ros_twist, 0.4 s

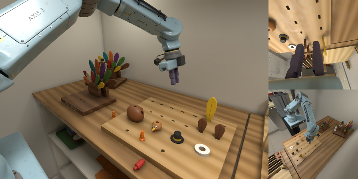R 682 -87 170, 0 -25 -97, 100 0 1, 19. Base. Camera 144 -338 363, 69 62 -38, 66 -75 -1

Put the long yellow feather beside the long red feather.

twist: {linear: {x: 0.042, y: -0.186, z: 0.013}, angular: {x: 0.31, y: -0.01, z: 0.01}}
gripper: {position: 0.019}
cmd_vel: {linear: {x: 0.000, y: -0.001}, angular: {z: -0.001}}
